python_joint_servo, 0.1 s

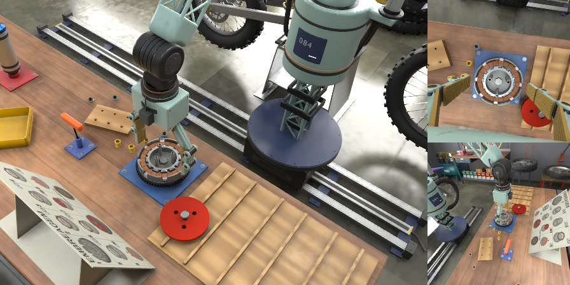R joints 3 54 84 0 42 -2, 931 -45 78, 0 -1 -100, 0 100 -1, 160. Torso joints 167. Base. Camera 1454 472 960, -55 -37 -75, -61 79 6
arm.servo_j([0.048, 0.948, 1.465, -0.008, 0.725, -0.038])
arm.gripper.move(0.160)
torso.move(0.167)
base.move(0.000, 0.000, 0.000)

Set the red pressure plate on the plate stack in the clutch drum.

arm.servo_j([0.042, 0.918, 1.446, -0.002, 0.778, -0.028])
arm.gripper.move(0.120)
